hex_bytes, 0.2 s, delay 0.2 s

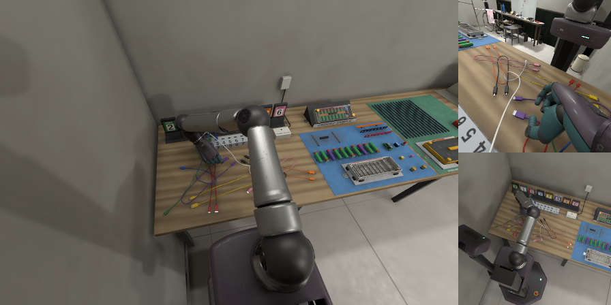R -44 718 523, 39 90 21, 48 0 -88, 13, tips 17 27 106, 18 67 108, 7 43 74, -10 40 66, -21 40 59. Base. Camera 762, 0 79 61, 100 0 0

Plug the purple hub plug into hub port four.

800800800800800800DD6800800800800800800800800800800800800800800800800800800
